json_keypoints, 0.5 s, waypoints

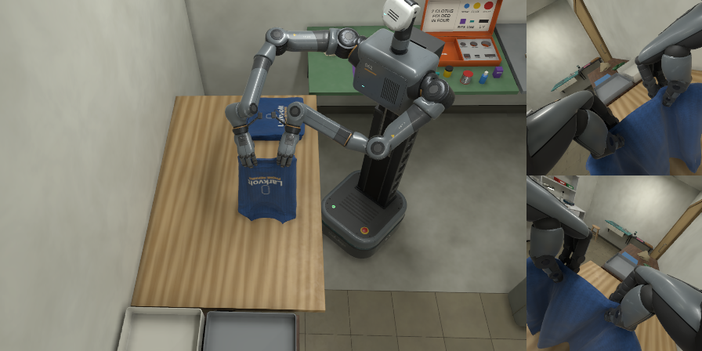R 664 -200 318, -5 20 -98, 63 77 12, 3, tips 17 32 124, 24 51 125, 6 52 124, -13 47 120. L 587 -121 320, 19 -6 -98, -81 -57 -12, 4, tips 16 -30 123, 24 -50 125, 6 -51 124, -13 -49 121. Base. Camera 1352 655 1758, -38 -44 -81, -71 70 -5
{"right": {"points": [670.0, -223.8, 435.5, 656.8, -209.3, 316.5, 671.2, -191.5, 319.3], "thumb": [16.7, 32.1, 124.3], "index": [23.8, 50.9, 125.0], "middle": [5.6, 52.4, 123.6], "ring": [-12.6, 47.2, 120.5]}, "left": {"points": [564.0, -113.8, 437.3, 576.8, -128.1, 318.3, 596.5, -114.3, 321.2], "thumb": [16.4, -29.9, 123.4], "index": [23.7, -50.0, 124.7], "middle": [5.6, -51.4, 124.1], "ring": [-12.7, -48.7, 121.0]}, "base": [0.0, 0.0, 0.000]}

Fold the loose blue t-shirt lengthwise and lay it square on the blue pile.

{"right": {"points": [665.6, -229.0, 477.2, 659.0, -207.8, 358.9, 671.7, -192.8, 362.5], "thumb": [20.6, 64.2, 110.7], "index": [21.8, 31.2, 116.1], "middle": [5.6, 46.0, 120.5], "ring": [-11.9, 44.6, 119.1]}, "left": {"points": [562.6, -115.4, 479.2, 582.2, -123.7, 360.7, 598.8, -112.9, 364.4], "thumb": [19.8, -59.1, 112.0], "index": [22.6, -31.2, 115.5], "middle": [5.6, -43.3, 119.9], "ring": [-12.2, -48.6, 120.6]}}
